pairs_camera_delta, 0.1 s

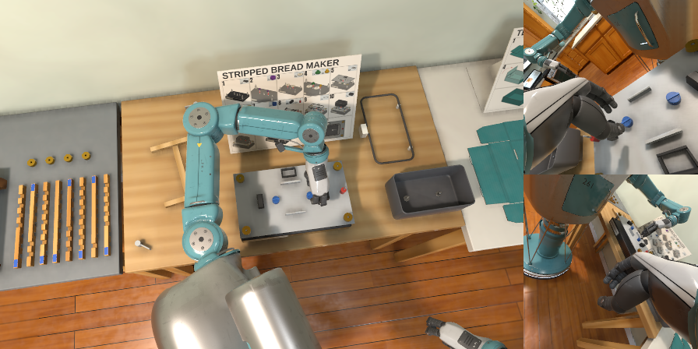R 455 414 971, 1 32 95, -75 -63 22, 26, tips 15 26 124, 24 68 126, 7 67 125. L 146 47 1088, 1 32 95, -31 -90 31, 32, tips 15 -23 124, 24 -70 126, 6 -71 126. Base. Camera 1195, 0 -32 -95

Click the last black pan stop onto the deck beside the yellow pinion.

R: position x=+0 y=+0 z=+0 thumb thumb_x=+0 thumb_y=-1 thumb_z=+0 index index_x=+0 index_y=+0 index_z=+0 middle middle_x=+0 middle_y=+0 middle_z=+0 | L: position x=-2 y=+1 z=+4 rotation rx=+0.3 ry=+0.5 rz=+2.6 grip=+1 thumb thumb_x=+0 thumb_y=+0 thumb_z=+0 index index_x=+0 index_y=+0 index_z=+0 middle middle_x=+0 middle_y=+1 middle_z=+0 | base forward=+0 left=+0 turn_left=+0.0
